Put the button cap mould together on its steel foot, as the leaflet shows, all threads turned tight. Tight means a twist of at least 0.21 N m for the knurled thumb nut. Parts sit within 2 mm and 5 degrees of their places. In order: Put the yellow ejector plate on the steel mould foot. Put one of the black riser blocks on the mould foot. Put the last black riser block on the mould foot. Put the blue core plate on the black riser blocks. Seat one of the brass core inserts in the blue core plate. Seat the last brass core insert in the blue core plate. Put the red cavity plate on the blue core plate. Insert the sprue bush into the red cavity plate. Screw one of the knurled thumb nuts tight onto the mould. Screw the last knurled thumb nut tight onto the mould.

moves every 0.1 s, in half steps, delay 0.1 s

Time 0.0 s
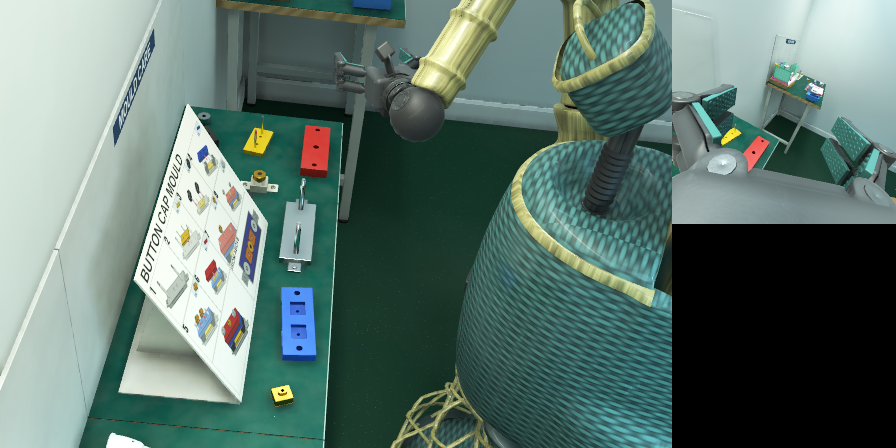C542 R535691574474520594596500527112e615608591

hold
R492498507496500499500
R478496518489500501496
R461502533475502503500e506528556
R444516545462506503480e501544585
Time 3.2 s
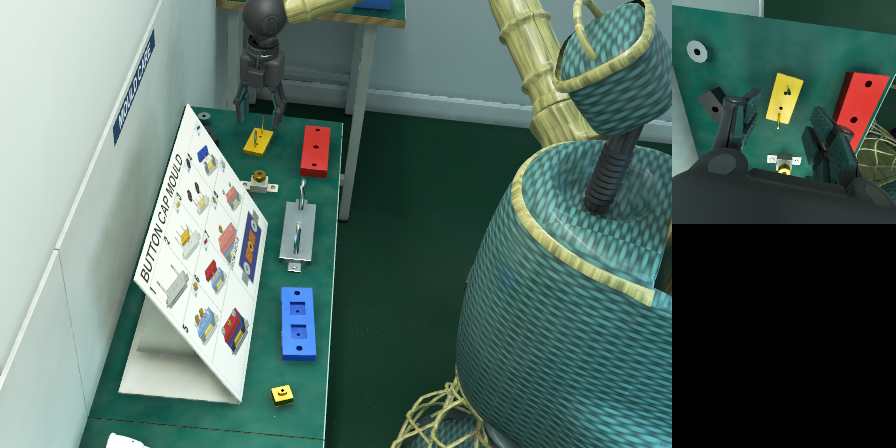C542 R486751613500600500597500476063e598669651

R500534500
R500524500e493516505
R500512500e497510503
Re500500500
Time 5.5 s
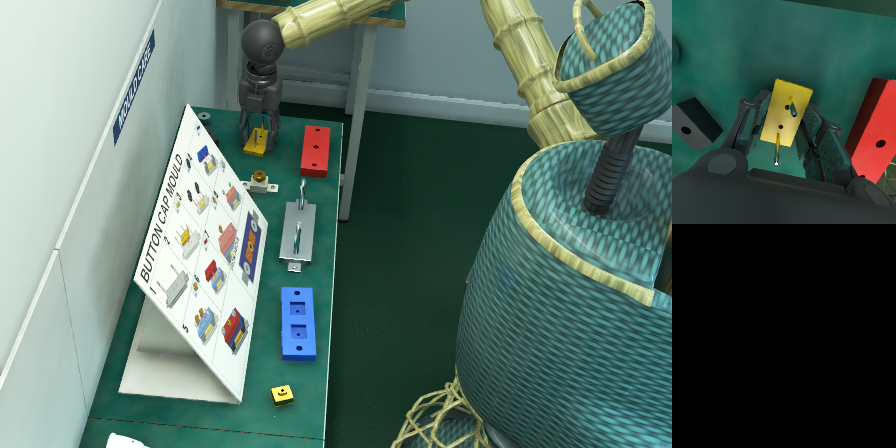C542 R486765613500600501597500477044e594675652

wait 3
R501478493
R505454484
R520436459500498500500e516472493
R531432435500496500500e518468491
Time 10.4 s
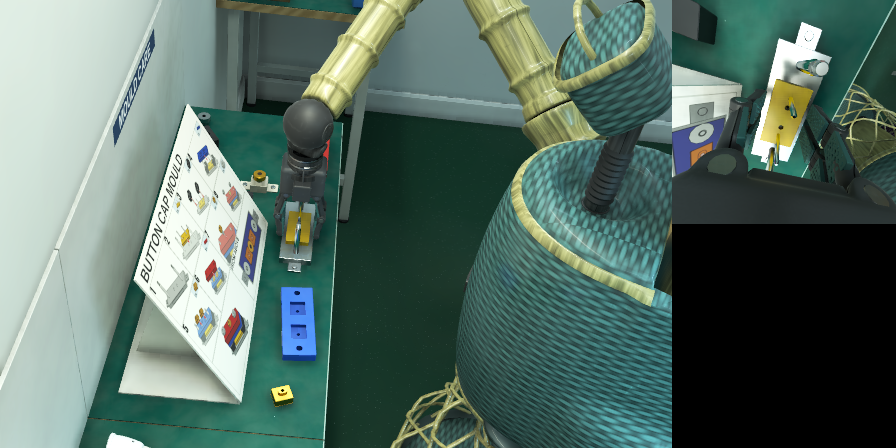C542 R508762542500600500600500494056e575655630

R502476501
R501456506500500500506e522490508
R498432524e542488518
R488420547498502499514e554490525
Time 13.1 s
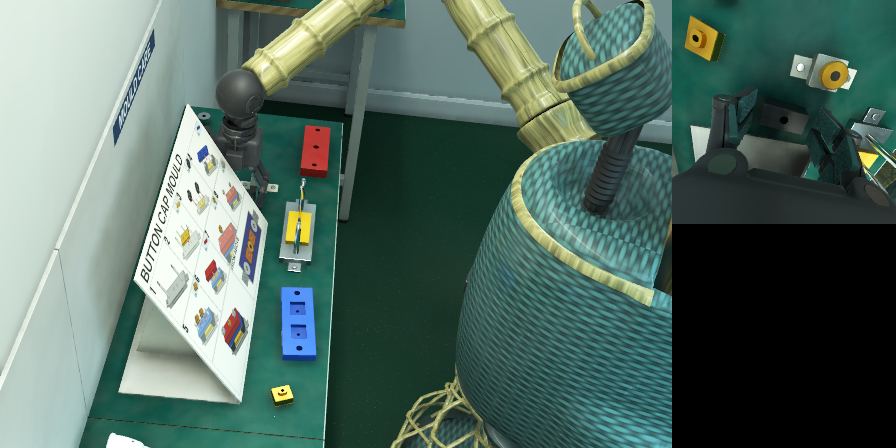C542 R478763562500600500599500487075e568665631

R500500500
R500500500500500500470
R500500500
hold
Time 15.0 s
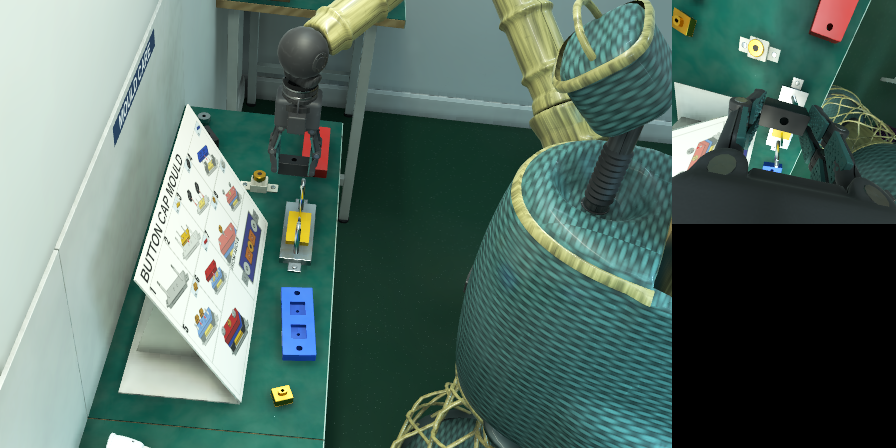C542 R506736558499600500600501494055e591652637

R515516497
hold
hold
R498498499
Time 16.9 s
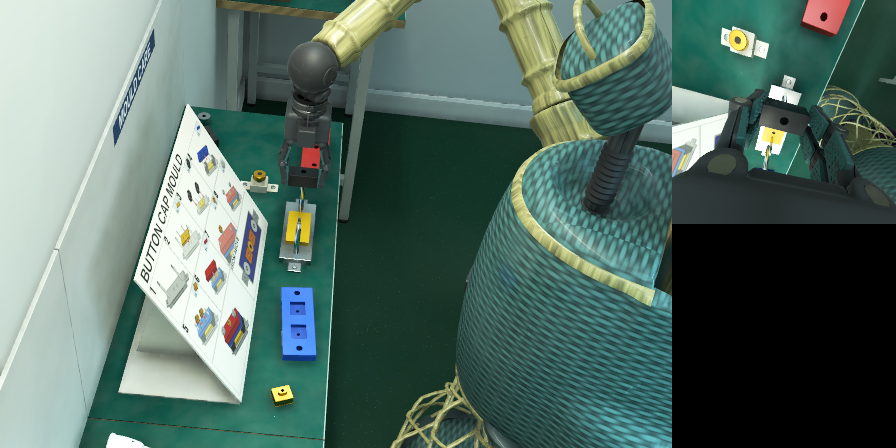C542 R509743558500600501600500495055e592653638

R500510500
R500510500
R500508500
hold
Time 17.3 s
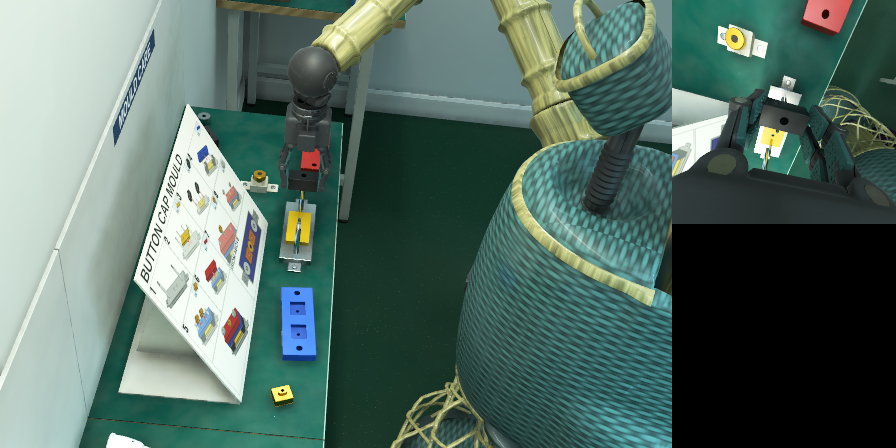C542 R509746558500600501600500495055e591654639

hold
hold
R500520497
R500540497e485516503
R500550500e482522506
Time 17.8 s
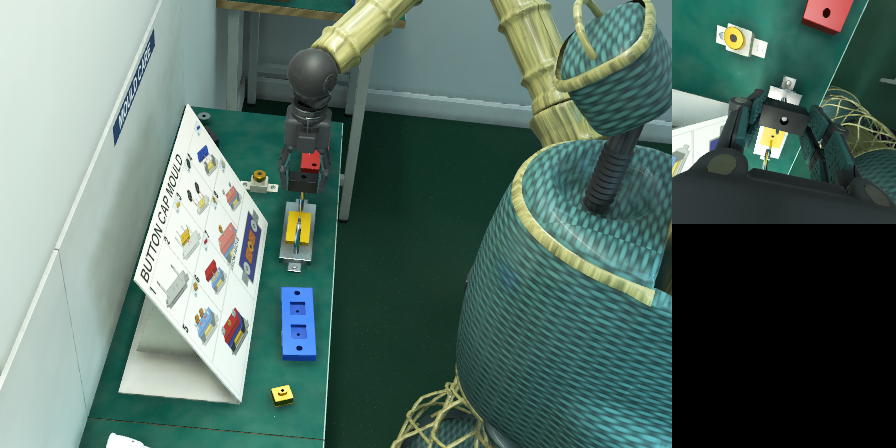C542 R509747558500600501600500495055e590654638

R500544500e485520506
R500532500
R500522497
R501516498
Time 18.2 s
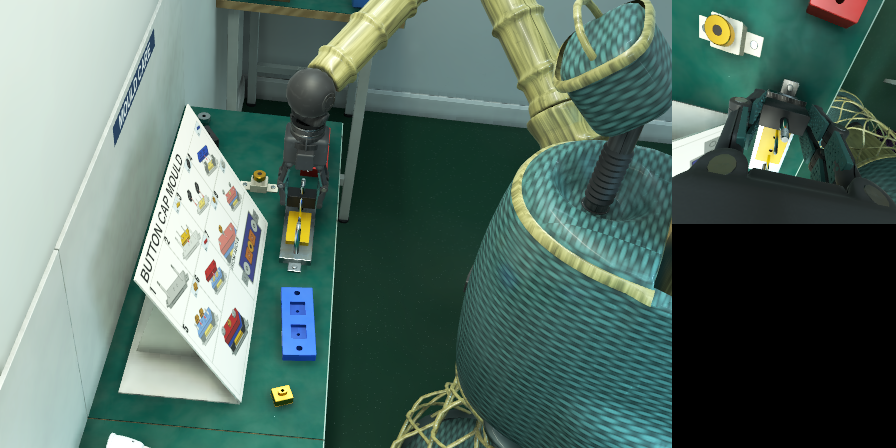C542 R509757558500600501600500495055e587658639

R500512500
hold
hold
hold
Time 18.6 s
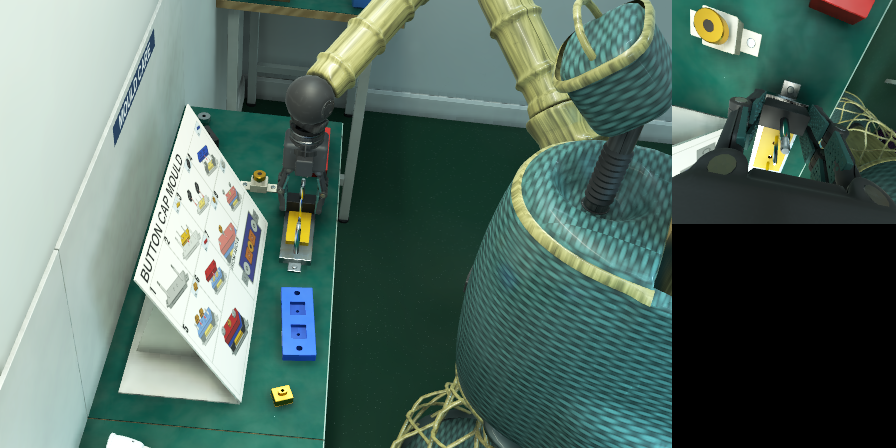C542 R509760558500600501600500495055e586659639

R501498498500500500512
hold
R498494499
R498490499
R500480500
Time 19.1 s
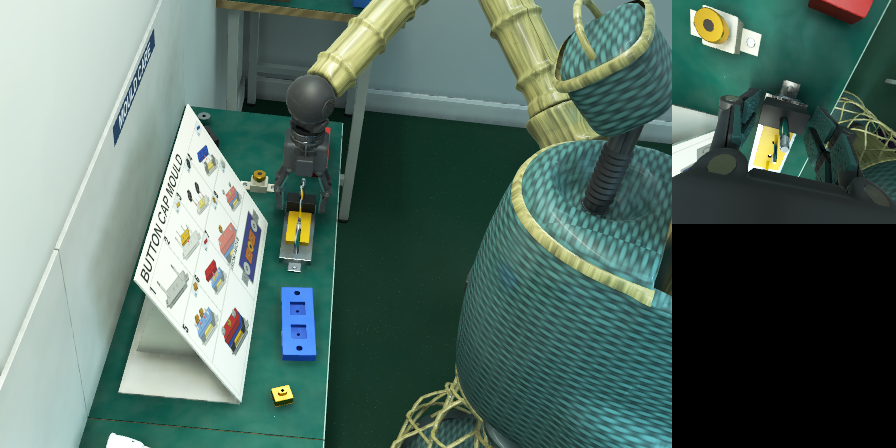C542 R509759558500600501600500495068e586659639

R498468506
R484462533500502500500e524500514
R466464565500506500500e530512524
R447476588500522500500e525512520
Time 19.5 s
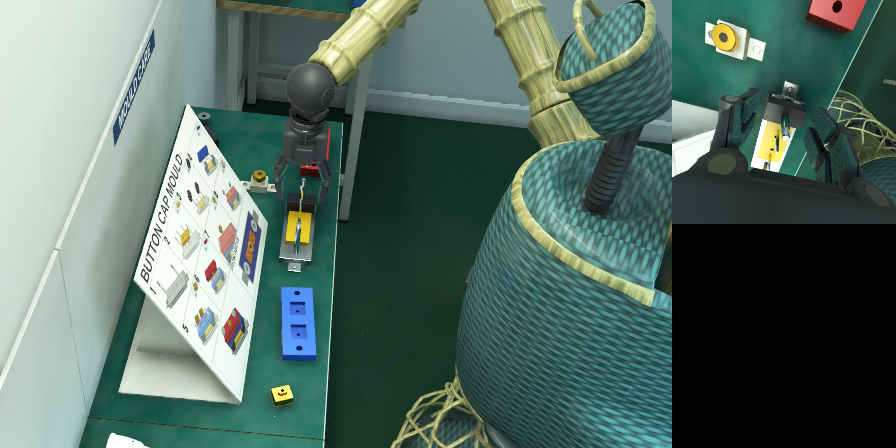C542 R508753560500600501600500494068e589658640

R435488594500538500497e511510512
R425494591500552500500e496506502
R419496589502560501500e484502495
R414498585502564501500e473500486
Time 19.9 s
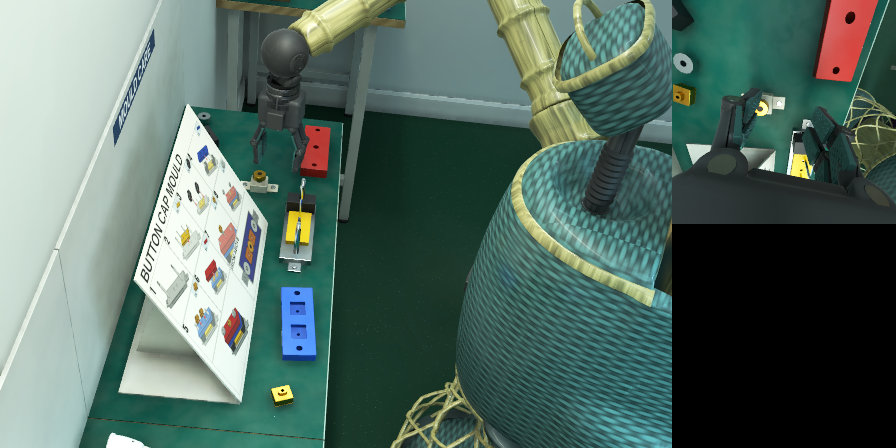C542 R495749580501600499595499470065e592660643

R412502581502566501500e464500481
R407504574503564500500e452504477
R404504572503558500500e445510476
R413510561502544501500e445514476
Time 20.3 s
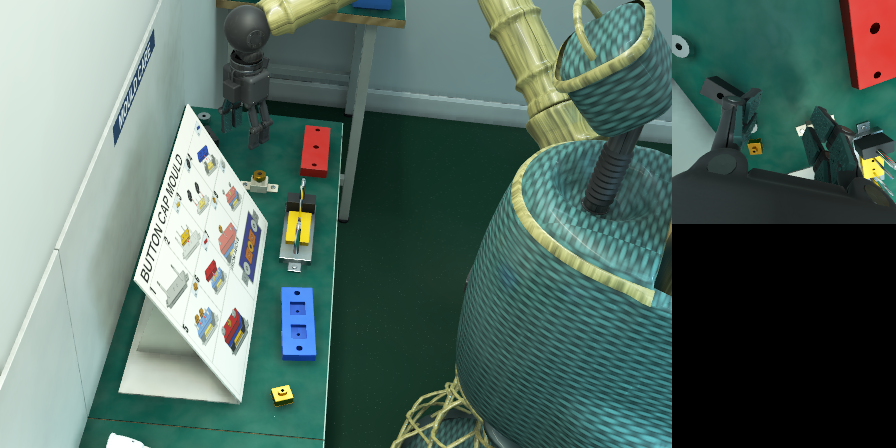C542 R476749598501600499571499429065e585661640

R424514550503532503500e451516478
R447516531503518503500
R466516516
R485512506
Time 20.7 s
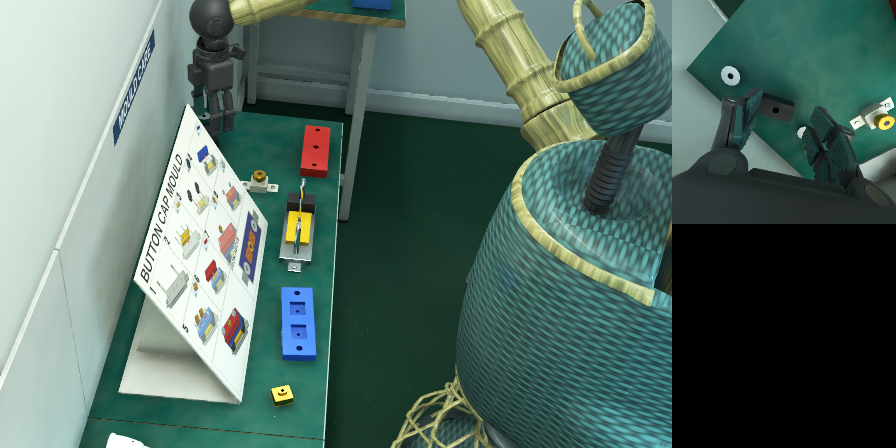C542 R462751608501600499552499414065e574665636

hold
hold
hold
hold
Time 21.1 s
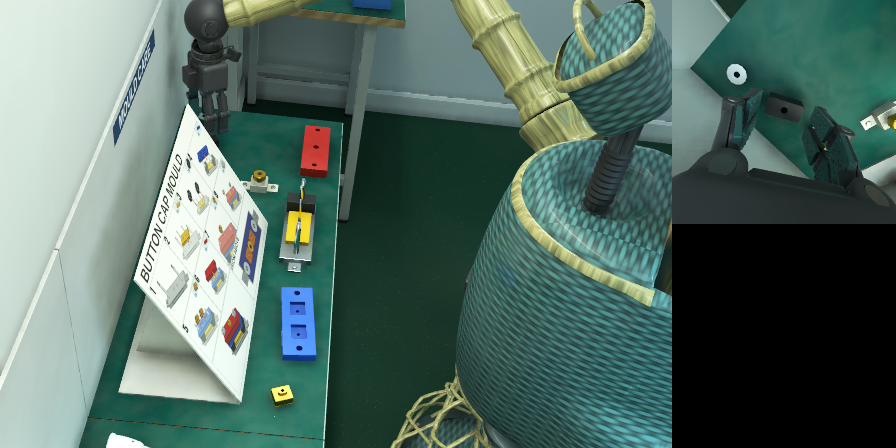C542 R459753610500600500551500414065e572666635

hold
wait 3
R501514498500502500500
R501530498500504500500
R501536498
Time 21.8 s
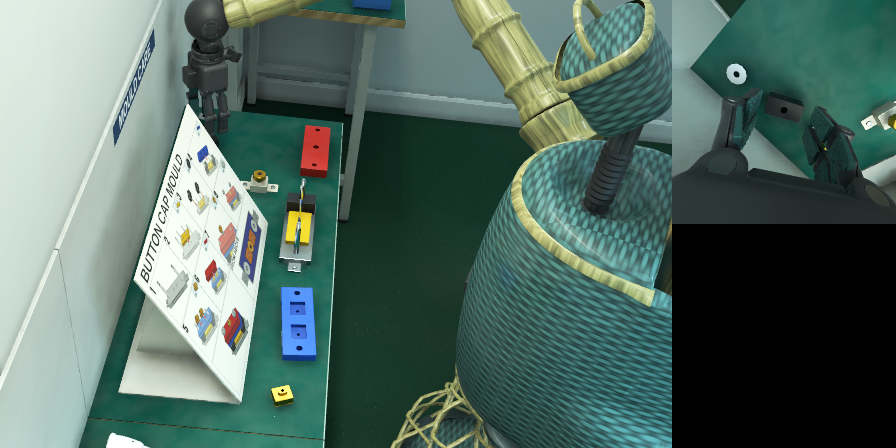C542 R459754610500600500551500414065e572666635

R501532498
R501526498e497516507
R500520500
R500512500
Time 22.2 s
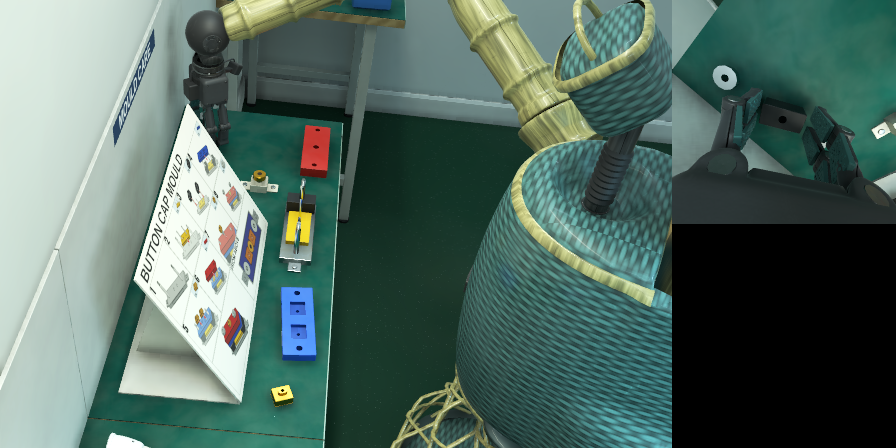C542 R459761609500600500550500413065e571668636

hold
R500498497
R498500499500500500481
hold
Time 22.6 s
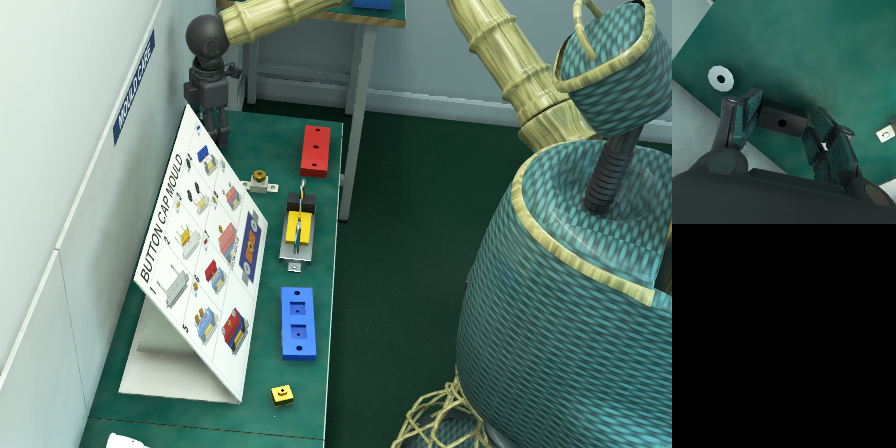C542 R459763610500600500550500413065e571669636

hold
hold
hold
hold
R503476497
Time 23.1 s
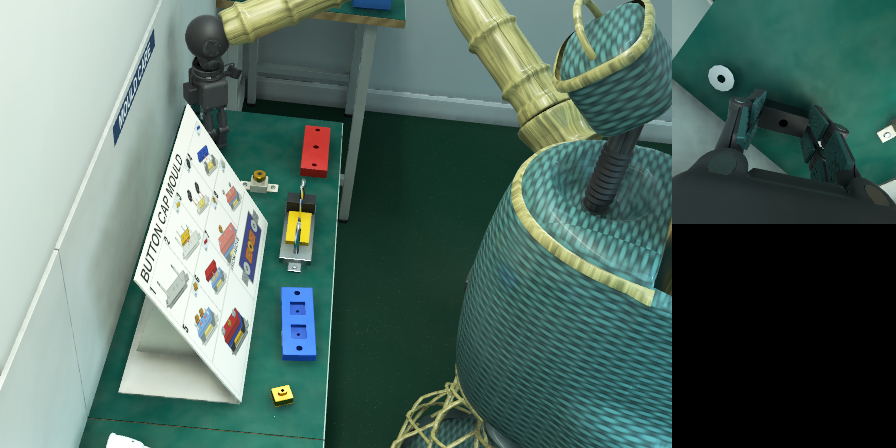C542 R459763610500600500550500413055e571669636

R507452488
R520434465500490500500
R536434439500478500500e528466497
R547442420500470500500e530468498
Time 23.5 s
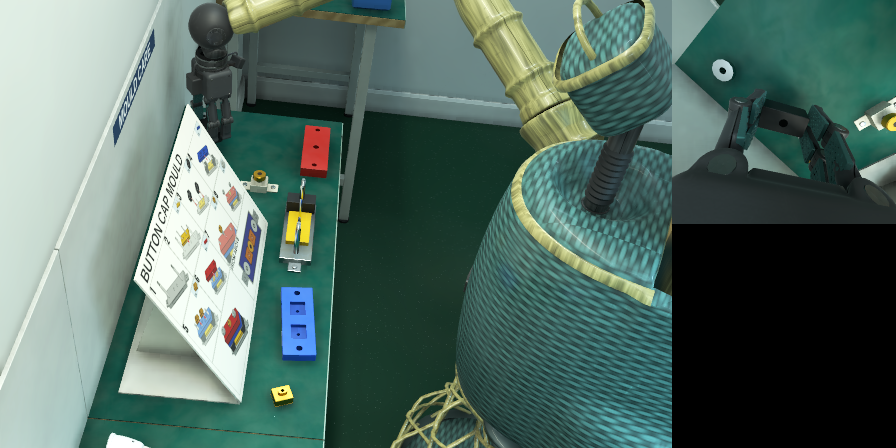C542 R461755606500600500552500415055e573665635

R553454412498466499500e525470497
R555462406498462499500e521472493
R556466404498460499500e518476494
R559472401498460499500e512480492
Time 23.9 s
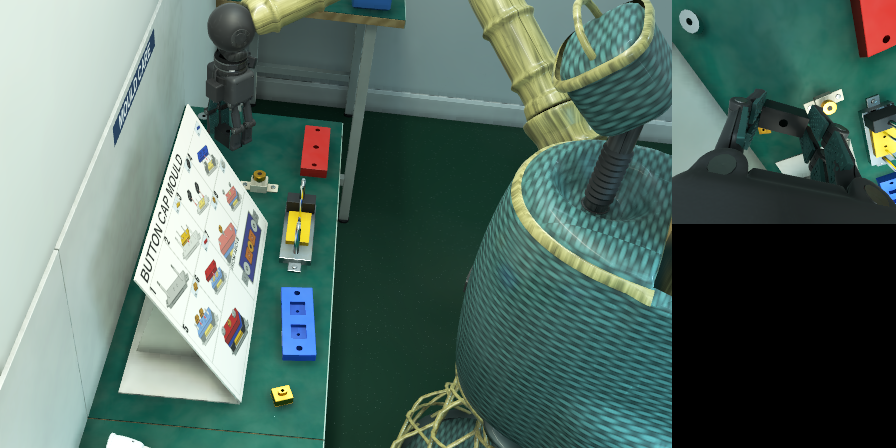C542 R473744585499600500574501433055e579658634

R559474401498460499500e508480491
R559480401498460499500e503482487
R559482401498460499500e500482484
R560484400498462499500e494484482
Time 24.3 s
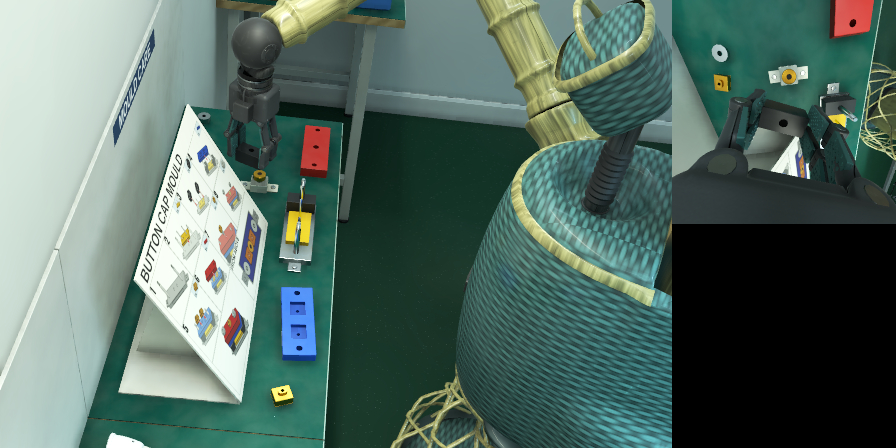C542 R485739564499600500590501457055e581653632

R559486398498462499500e488484480
R559490398498464499500e484484475
R559494401498468499500e481486472
R554498407498474499500e480486471
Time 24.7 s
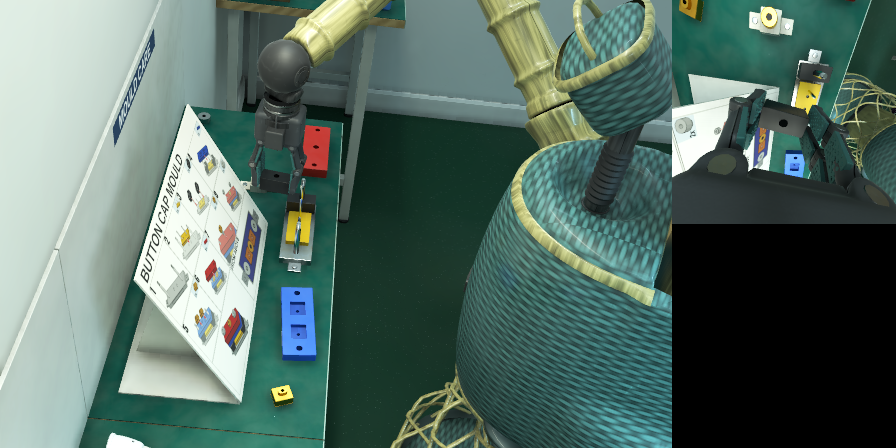C542 R498736543500600500599500483055e580648627

R547502420498482499500e478486470
R532510444e482492478
R518516468
R507512488
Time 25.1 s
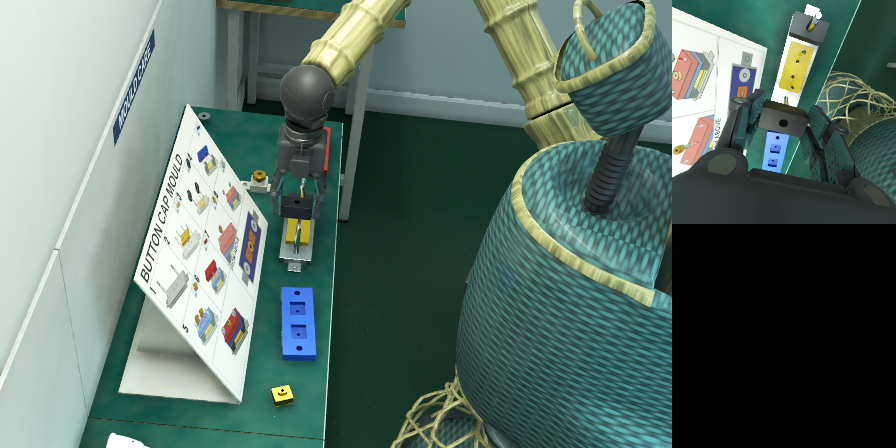C542 R507737528500600500600500494055e576645621

hold
hold
hold
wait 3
R500500500502498501500
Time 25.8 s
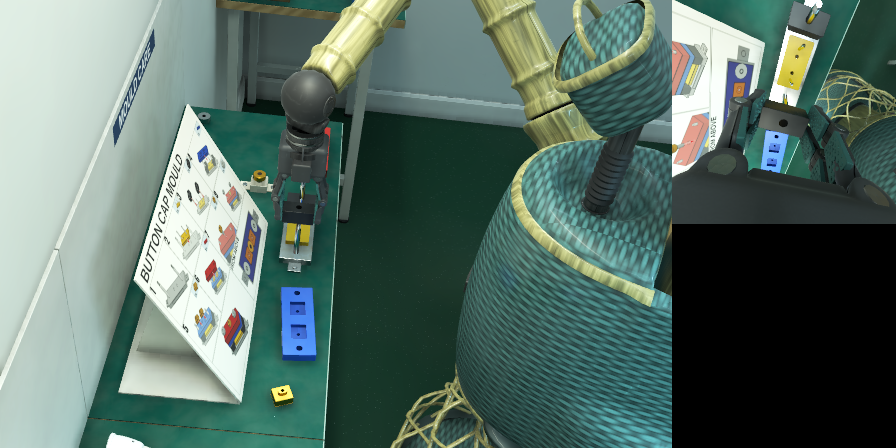C542 R507738527500600499600500493055e575645620

R500502500
R503504500
R503508500
R500510500
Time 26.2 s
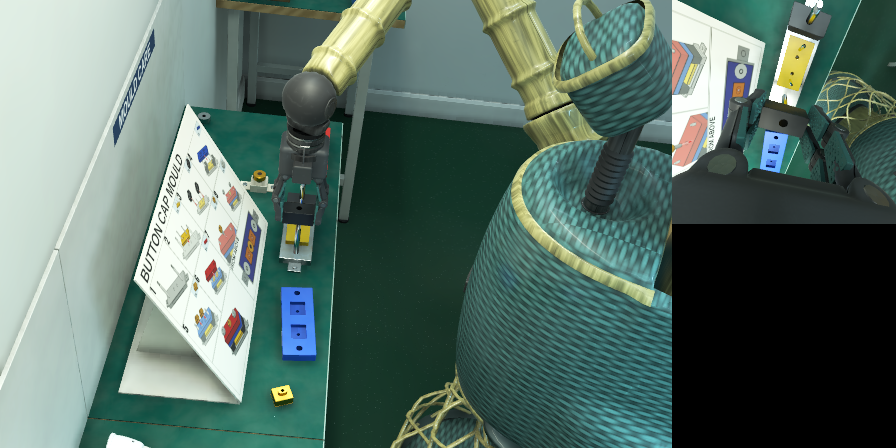C542 R507739527500600500600500494055e575645620

R500510500
R500510500
R500510500
R498510499
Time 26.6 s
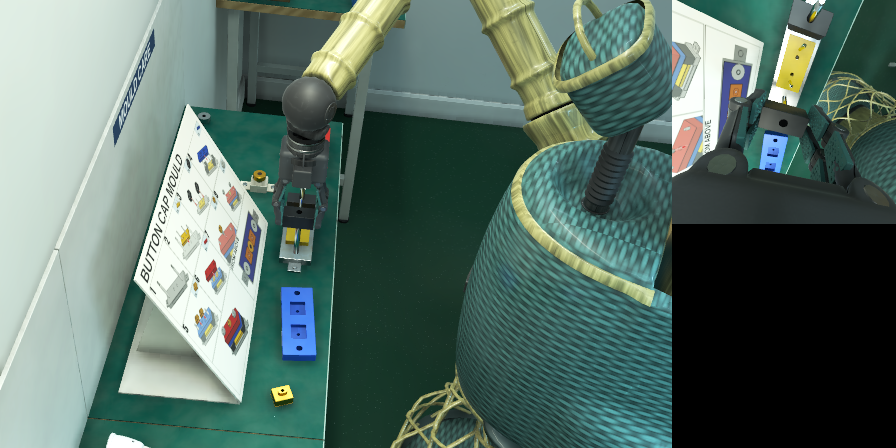C542 R507742527500600500600500494055e574646620

R500510497
R501508498
R500510500
R500510500
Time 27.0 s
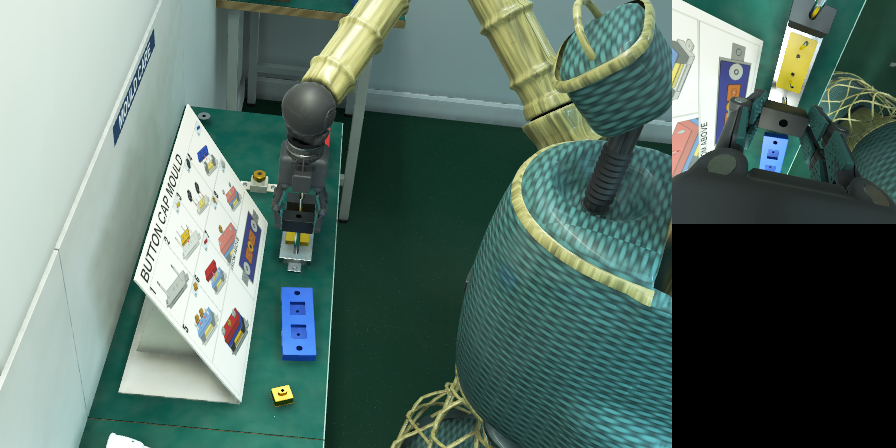C542 R507744527500600500600500494055e573646620

R500510500
R500508500
hold
R498502499
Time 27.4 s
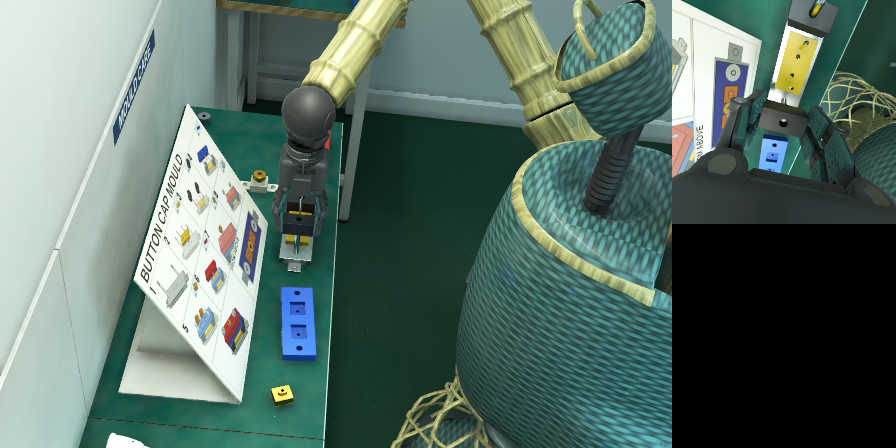C542 R508746527500600500600500494055e572647620

hold
hold
R498520499e489512501
R498542499e480520502
R498552499500498500500e477520500
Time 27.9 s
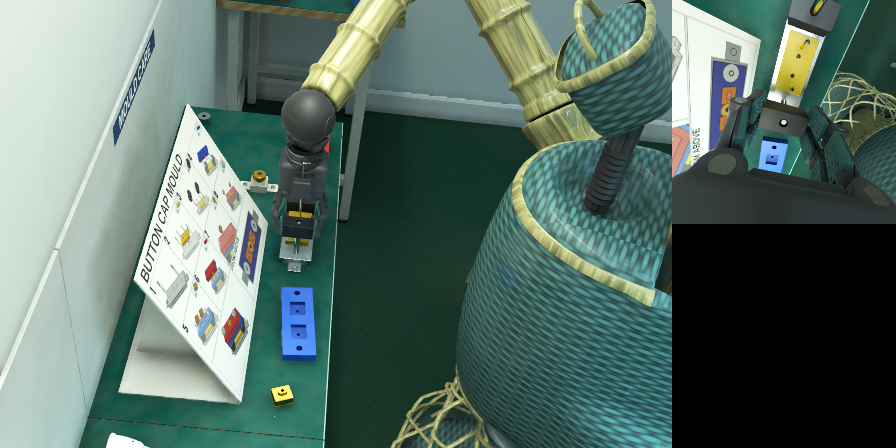C542 R508749527500600500600500494055e571648620

R498544499e481516498
R498532499e484512497
R498522499
R498514499
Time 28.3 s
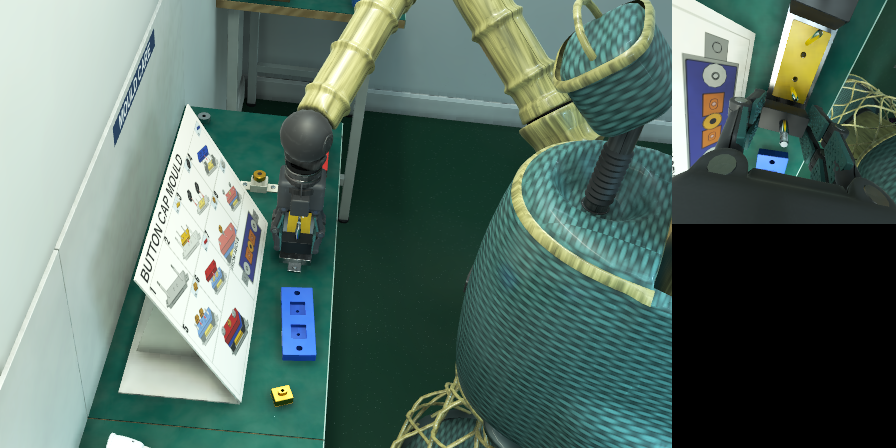C542 R508757527500600500600500495055e567651620

R498512499
hold
R498502499
hold
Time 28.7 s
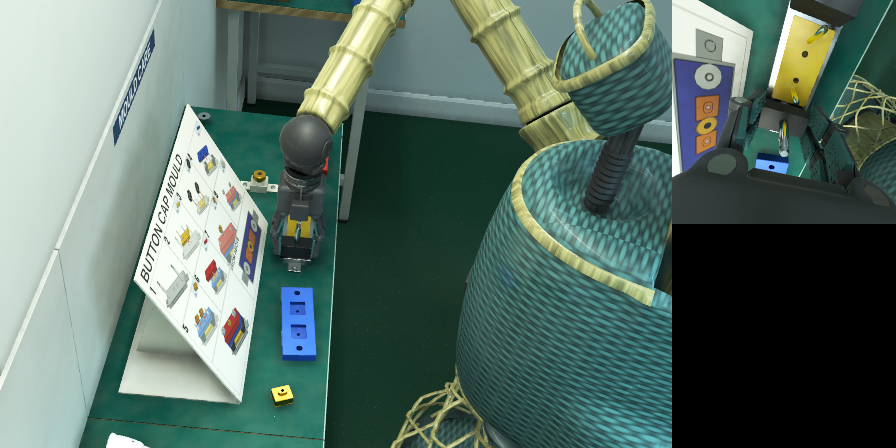C542 R507760527500600500600500495055e566652619

hold
R498498499500500500512
hold
R498494499
R500490500
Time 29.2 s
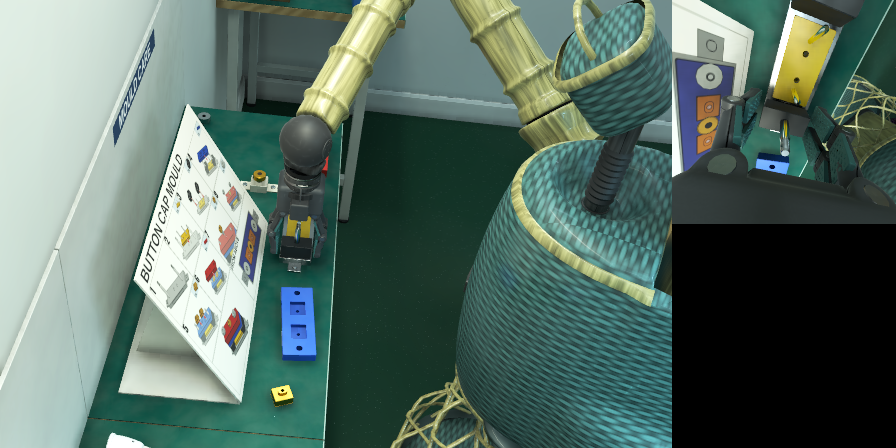C542 R507760527500600500600500495067e566652619

R500480500
R499470494
R502464468e497486482
R502466437500496500507e479484462
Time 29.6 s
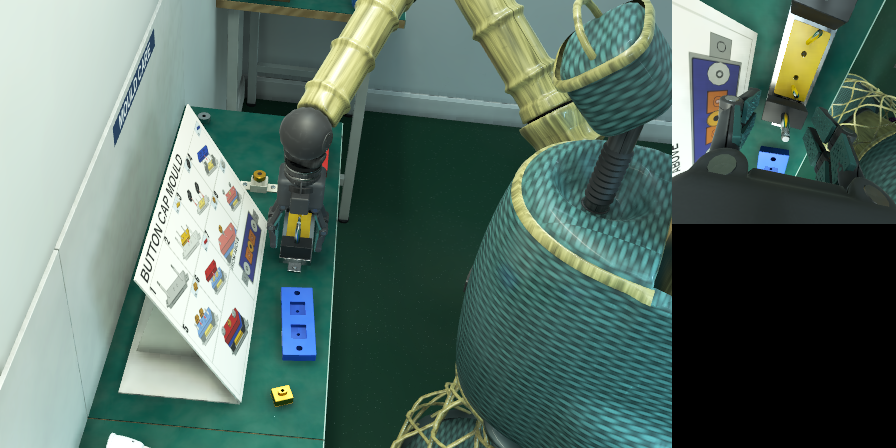C542 R507755526500600500600500495068e568650619

R503478410500494500500e460482437
R503490394500492500507e449482423
R503500387500492500500e442488415
R504506390498492499500e444494416
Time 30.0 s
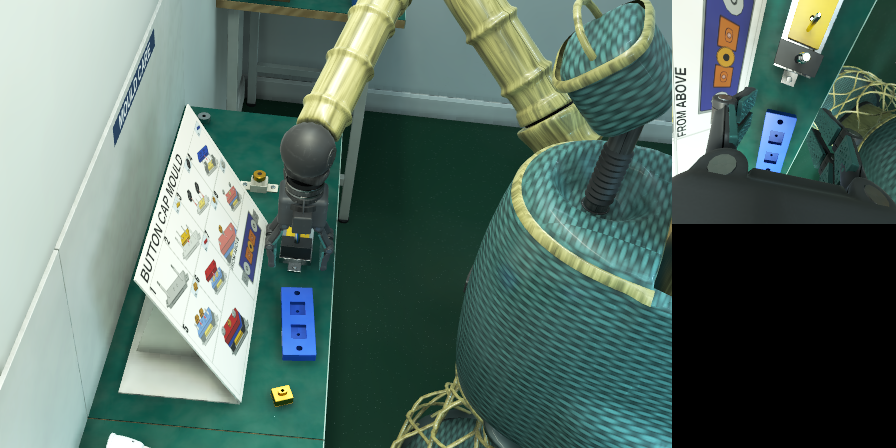C542 R508751506500600501600500500076e560646607

R504514403498492499500e449500423
R503520420e459504433
R501522447e469506455
R503520471e480508477
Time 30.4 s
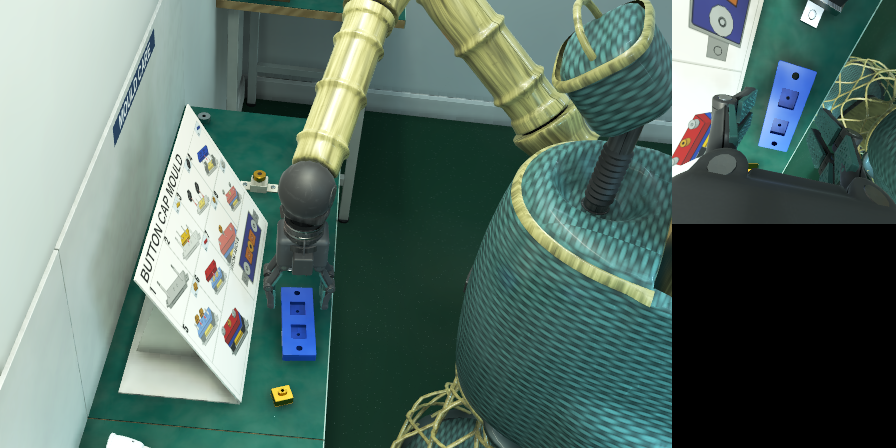C542 R508754487500600501600500504076e549646590

R500512490499498502500e491504492
Re498502499
hold
hold
hold
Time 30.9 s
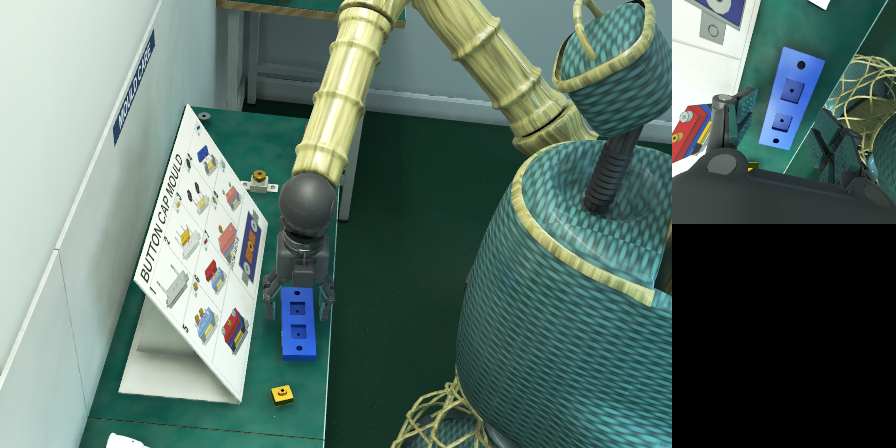C542 R508756485500600500600500505076e546646586

hold
hold
R504514501
R507528501
R507534501498500499500
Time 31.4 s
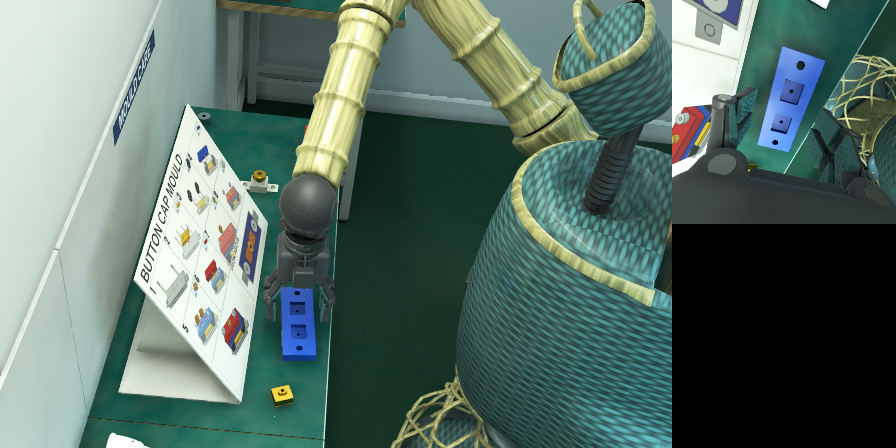C542 R509758485500600500600500505076e546647586

R503532500
R502526501
R500520500
hold
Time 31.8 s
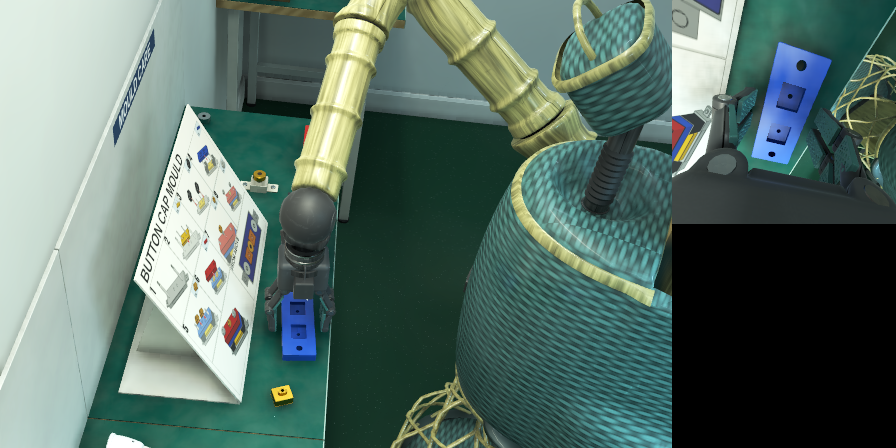C542 R509765485500600500600500505076e544649585

R500502500
R500500500500500500470
hold
hold
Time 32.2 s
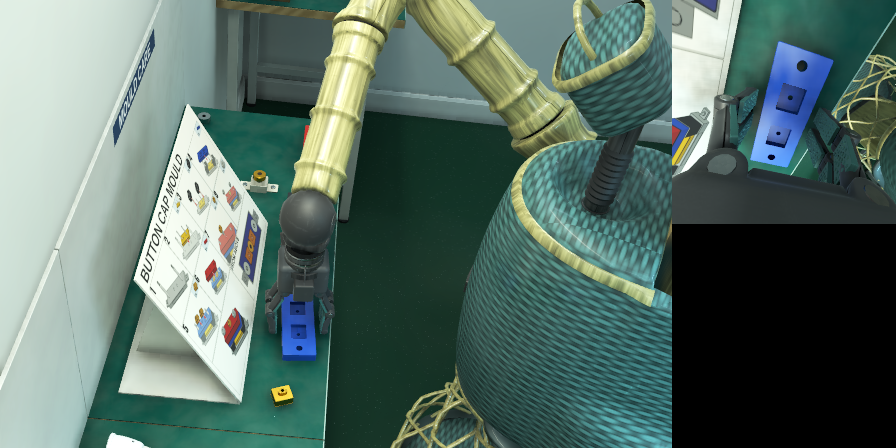C542 R509765485500600500600500505066e543649585

hold
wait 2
R502478501e508496509
R503454505e521486519
R512430520500502500500e539474534
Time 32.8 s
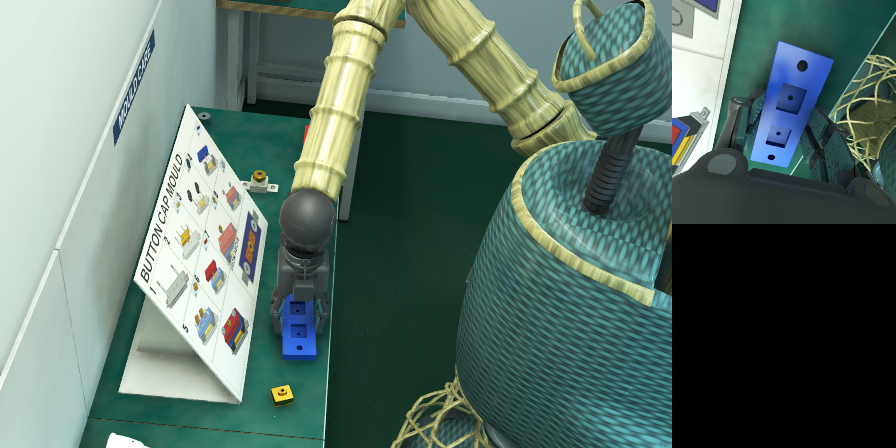C542 R510765485501600500600500505056e544649585

R520416539e554468551
R521416560500504500500e567470567
R520426578500506500500e571480578
R515440589500506500500e574490583
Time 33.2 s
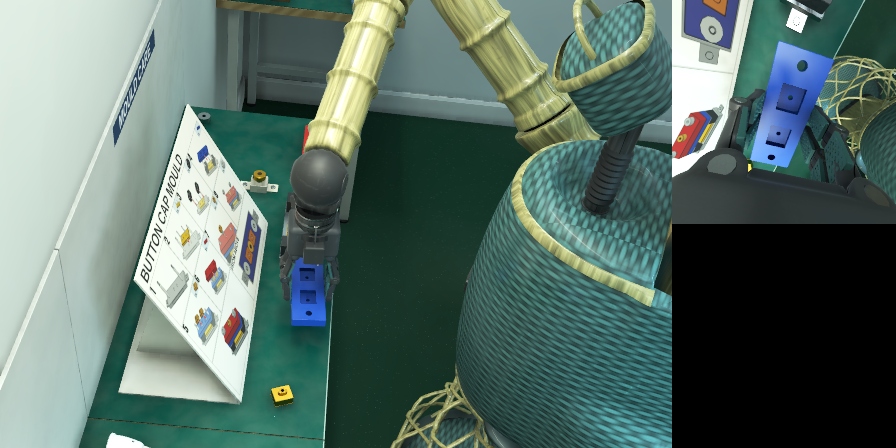C542 R512750491500600499600500504056e555643596

R511452598501506498500e573498584
R506464605501506498500e572508583
R498474608501506498500e569516581
R489484609501506498500e562522576
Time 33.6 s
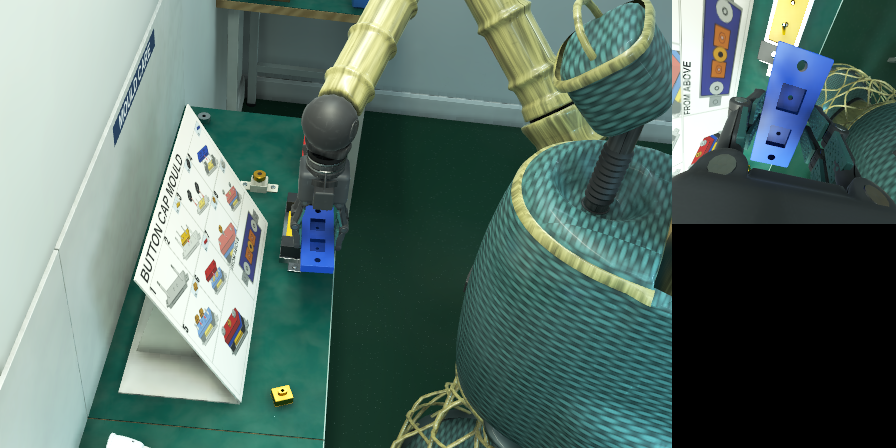C542 R516738513500600499600500499056e571642614

R482496606501506498500e553526568
R473508594e537530553
R469518577502504501500e520530539
R474522546
